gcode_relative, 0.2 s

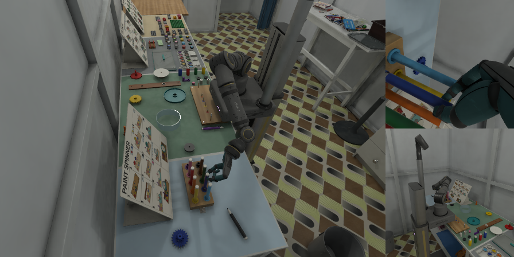R 351 535 145, 86 -7 -51, 7 100 -2, 2, tips 15 29 104, 14 50 105, 5 37 54. Base. Camera 524 905 858, -17 -65 -74, -98 20 5

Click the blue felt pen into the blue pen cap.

G91 G1 X-0.6 Y-0.7 Z-5.4 A0.0 B0.0 C0.0 S0.0
